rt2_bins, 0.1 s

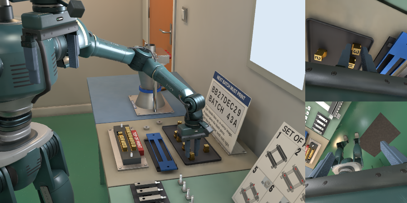R 370 -192 520, 0 0 -100, 0 -100 0, 110. L 458 410 33, 0 0 -100, -68 -73 1, 25. Base. Camera 887 -752 749, -42 82 -38, 89 46 0

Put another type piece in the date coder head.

0 128 128 128 128 128 128 0 128 128 128 128 128 128 197 128 128 128
